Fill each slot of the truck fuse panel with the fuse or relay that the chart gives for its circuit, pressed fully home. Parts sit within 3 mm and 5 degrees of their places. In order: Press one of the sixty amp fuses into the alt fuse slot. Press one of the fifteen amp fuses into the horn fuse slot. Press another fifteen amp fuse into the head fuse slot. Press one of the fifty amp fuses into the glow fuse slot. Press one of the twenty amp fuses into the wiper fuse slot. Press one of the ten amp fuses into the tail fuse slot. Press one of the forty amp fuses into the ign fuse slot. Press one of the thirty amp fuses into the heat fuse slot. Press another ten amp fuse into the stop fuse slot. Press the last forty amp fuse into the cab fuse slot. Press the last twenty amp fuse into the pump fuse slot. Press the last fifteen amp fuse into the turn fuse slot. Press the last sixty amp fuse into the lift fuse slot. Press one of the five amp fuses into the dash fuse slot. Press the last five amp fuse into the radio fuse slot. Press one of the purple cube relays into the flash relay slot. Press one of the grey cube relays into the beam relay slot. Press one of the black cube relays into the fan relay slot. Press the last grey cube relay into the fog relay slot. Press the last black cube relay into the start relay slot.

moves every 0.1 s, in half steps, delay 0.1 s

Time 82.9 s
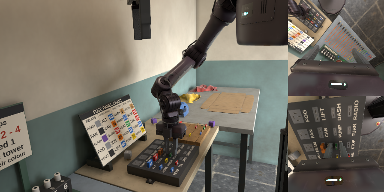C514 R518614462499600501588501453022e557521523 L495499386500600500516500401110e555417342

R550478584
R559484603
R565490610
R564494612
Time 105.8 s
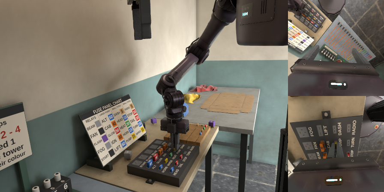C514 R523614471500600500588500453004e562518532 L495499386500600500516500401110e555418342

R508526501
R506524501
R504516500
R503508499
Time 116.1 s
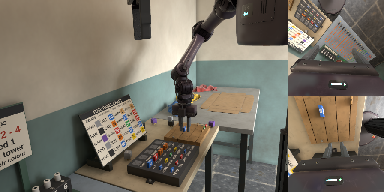C514 R540609510500600500588500453026e575490556 L495499386500600500516500401110e555418342

R516508582
R515510566
R512510551
R511508535
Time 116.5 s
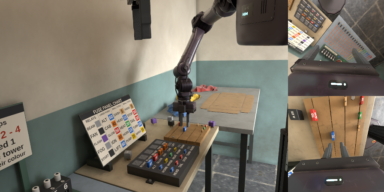C514 R543612528500600500588500453026e575480559 L495499386500600500516500401110e555418342

R507504518
R504500506
R502498501
hold
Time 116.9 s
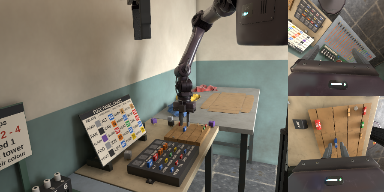C514 R544613534500600500588500453026e575479559 L495499386500600500516500401110e555418342

hold
R503512499
R503526497
R502526496
R501518498
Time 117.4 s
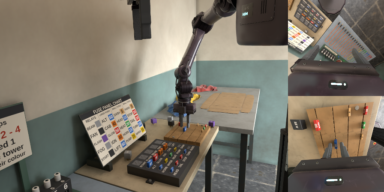C514 R544616534500600500588500453026e576482558 L495499386500600500516500401110e555418342

hold
hold
hold
R503498499500500500474
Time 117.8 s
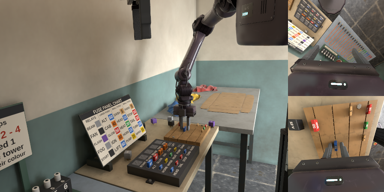C514 R544618534500600500588500453026e576484558 L495499386500600500516500401110e555418342

hold
hold
hold
hold
hold
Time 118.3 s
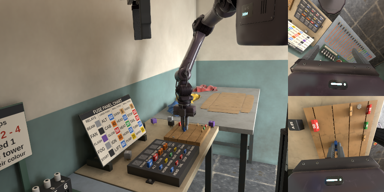C514 R544618534500600500588500453008e576484558 L495499386500600500516500401110e555418342

R501488498
R501468498
R499456493
R495456482
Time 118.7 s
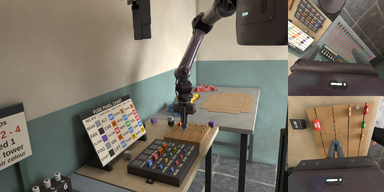C514 R544614533500600500588500453008e576481559 L495499386500600500516500401110e555418342

R481464463
R468474440
R457484420
R450492410
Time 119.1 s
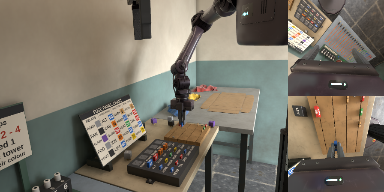C514 R539607523500600500588500453008e574479559 L495499386500600500516500401110e555418342

R448496405
R450498406e471580461
R453500413
R458502422
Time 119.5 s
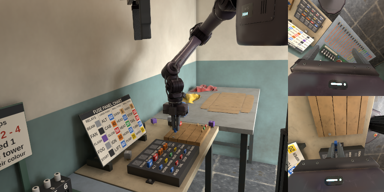C514 R527607503500600500588500453008e571495553 L495499386500600500516500401110e555418342

R467504437
R474506449
R483508464
R490508478
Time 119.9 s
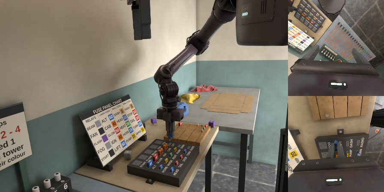C514 R520608490500600500588500453008e565507544 L495499386500600500516500401110e555418342

R495506487
R501504494
R501502498
hold
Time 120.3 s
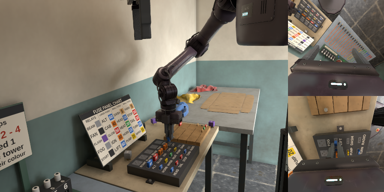C514 R519610488500600500588500453008e564510541 L495499386500600500516500401110e555418342

hold
R503498499
hold
R503502499
R504506500
R504510500
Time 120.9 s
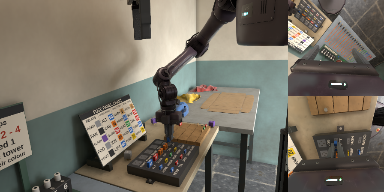C514 R519611488500600500588500453008e564510541 L495499386500600500516500401110e555418342

R503514499
R505518498
R507524499
R509524500
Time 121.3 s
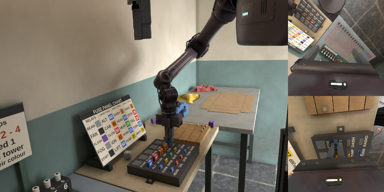C514 R519614488500600500588500453008e564511540 L495499386500600500516500401110e555418342

R506522501
R504522500
R504522500500500500500
R504516500
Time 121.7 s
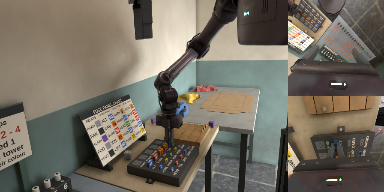C514 R519614488499600500588500453008e564512539 L495499385500600500516500401110e555418342

R504504502
R504500502
R504498500
hold
